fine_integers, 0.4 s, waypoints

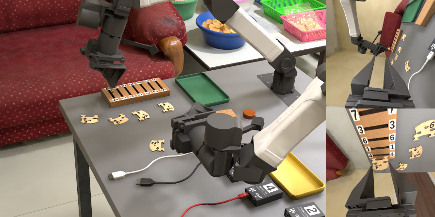R 555 -395 68, 30 -9 -95, -11 99 -12, 44. L 438 -72 138, 5 -100 2, 0 -2 -100, 28. Camera 890 871 797, -31 -79 -53, -94 35 2
55502,-39471,6847,-1814,28301,-1522,4416,43794,-7169,13772,-551,21810,-22211,2811

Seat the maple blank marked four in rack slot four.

55524,-39518,5744,-1830,28505,-1506,3935,43802,-7171,13784,-538,21797,-22211,2809
